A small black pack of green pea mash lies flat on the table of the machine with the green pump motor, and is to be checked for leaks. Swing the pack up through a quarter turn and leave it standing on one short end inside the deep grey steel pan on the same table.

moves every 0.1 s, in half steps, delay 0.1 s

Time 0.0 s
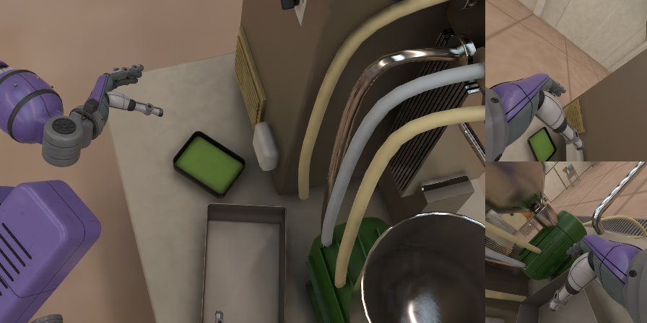C565 R526896339538538585586518453096t515488623i521606624m504606625r487607622e451919261 L476842444588538528539477411096t515512623i521394624m504394625r487393622e388837450

hold
Lt500501499i500498499
Lt500508497i500491496m500495498r500498499
Lt499515492i500485492m500486492r500491495
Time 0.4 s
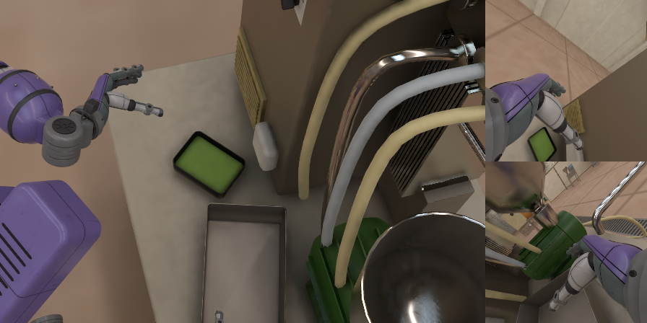C565 R526896339538538585586518453096t515488623i521606624m504606625r487607622e451919261 L476842443588538528539477411096t515512623i521394624m504394625r487393622e388837450

Lt501520487i500479486m500484489r500485490
Lt502518486i500481485m500484488r500483488
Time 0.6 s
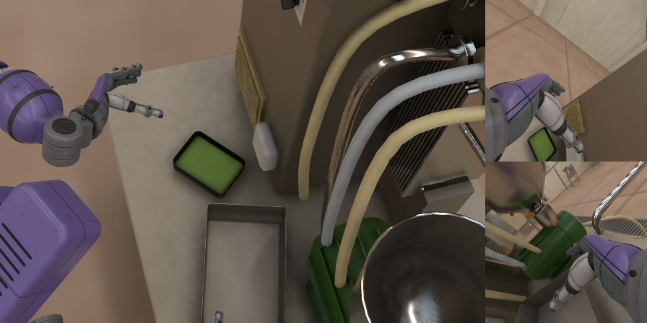C565 R526896339538538585586518453096t515488623i521606624m504606625r487607622e451919261 L476842444588538528539477411096t515522619i521386621m504385621r487388619e388837450

Lt500511490m500491492
Lt499506494m500492493r500492494
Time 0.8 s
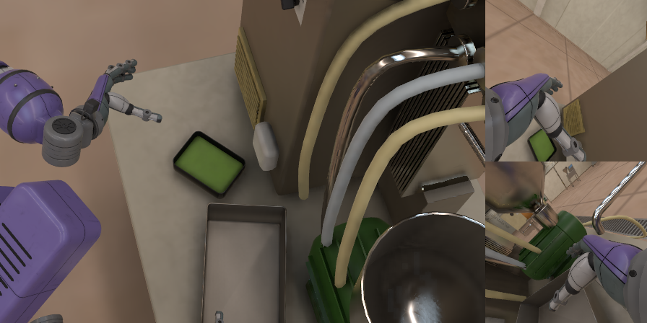C565 R526896339538538585586518453096t515488623i521606624m504606625r487607622e451919261 L476842444588538528539477411096t516533610i521374611m504376613r487377611e388837450

Lr500494495
hold
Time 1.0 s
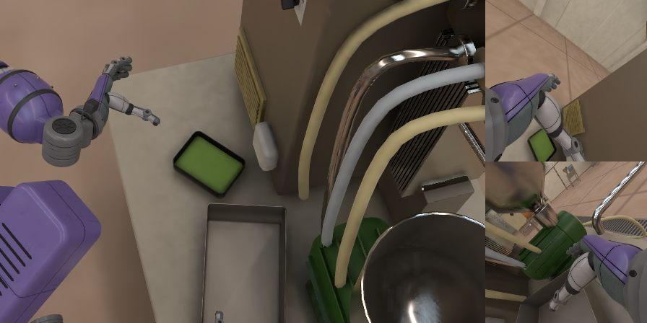C565 R526896339538538585586518453096t515488623i521606624m504606625r487607622e451919261 L476842444588538528539477411096t515536607i521370607m504372610r487373608e388837450

L500502500
L504508498494500500500
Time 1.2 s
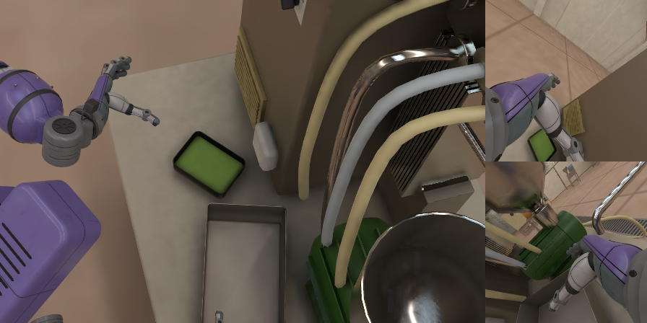C565 R526896339538538585586518453096t515488623i521606624m504606625r487607622e451919261 L476842444588538528539477411096t515536607i521370607m504370608r487370605e388837450

L508520497486502498500
L511534494476502497500
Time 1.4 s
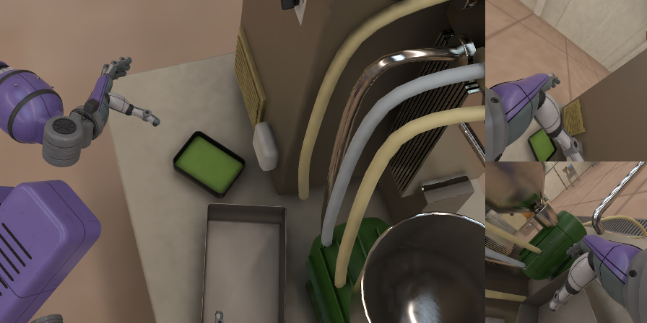C565 R526896339538538585586518453096t515488623i521606624m504606625r487607622e451918261 L476843443588539527539474411096t515536607i521370607m504370608r487369605e388837450

L512550490464500497500
L515562484455498497500e493504499
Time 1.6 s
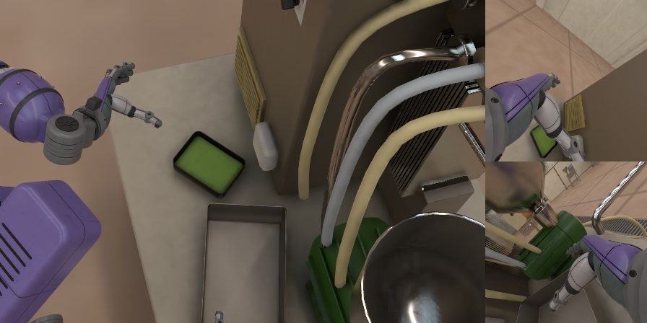C565 R526896339538538585586518453096t515488623i521606624m504606625r487607622e451919261 L478847442589540522538465414096t515536607i521370607m504370608r487369605e387838450

L517574478445496496500e490504499
L516580471433492493500e491508498
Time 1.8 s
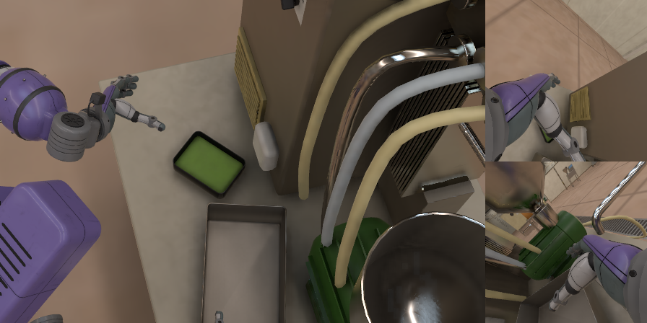C565 R526896339538538585586518453096t515488623i521606624m504606625r487607622e451919261 L479855440589542516538449423096t515536607i521370607m504370608r487369605e386838450

L512584463423484495500e492512500
L509586454411474494500e493516499
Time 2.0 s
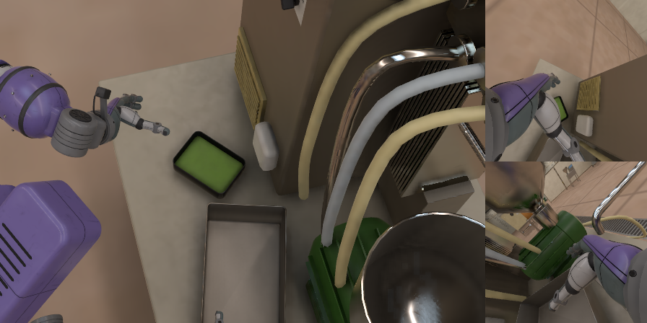C565 R526896339538538585586518453096t515488623i521606624m504606625r487607622e451919261 L481864436590543508539430441096t515536607i521370607m504370608r487369605e386839450

L507582447404466496500e491518498
L507572442395456499500e490518499
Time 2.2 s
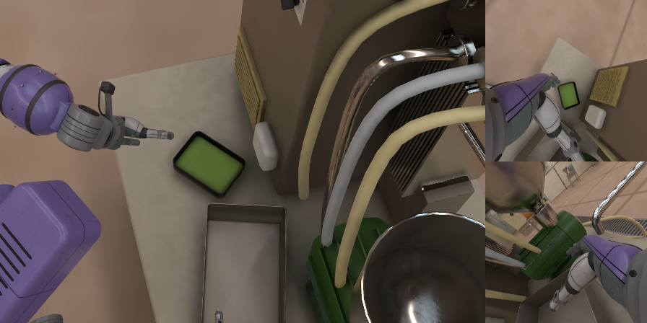C565 R526896339538538585586518453096t515488623i521606624m504606625r487607622e451918261 L482873431590543503543414472096t515536607i521370607m504370608r487369605e385841450

L508562437387444503500e491520498
L513550441381434506500e492522500
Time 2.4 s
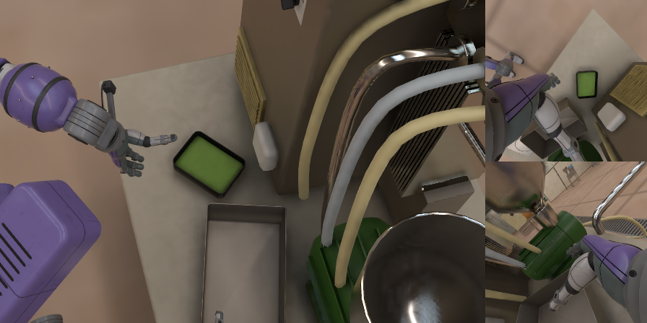C565 R526896339538538585586518453096t515488623i521606624m504606625r487607622e451918261 L483881424590545502544412516096t515536607i521370607m504370608r487369605e384843450

L519536450380426510500
L525528461376418517500
